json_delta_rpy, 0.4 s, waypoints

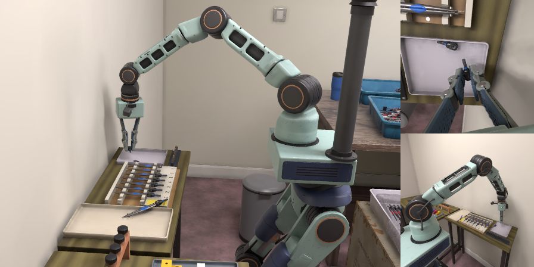R 600 -224 862, 4 -8 -100, 94 33 1, 13. Base. Camera 300 1355 1471, 2 -94 -33, -100 -3 4

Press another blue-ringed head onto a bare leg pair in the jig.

{"arm": {"position": {"x": -78.5, "y": 67.8, "z": 22.5}, "rotation": {"roll": 2.4, "pitch": 1.2, "yaw": 32.7}, "grip": 0.00}, "base": {"forward": -0.5, "left": 0.2, "turn_left": 0.0}}
